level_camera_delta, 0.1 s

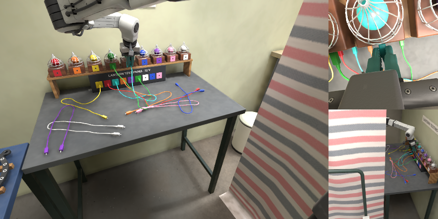R -190 333 951, -14 93 33, 92 0 39, 11. Base. Camera 1309, 1 56 83, 100 -1 0

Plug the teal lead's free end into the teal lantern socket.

R500501501504500501511 B500500500
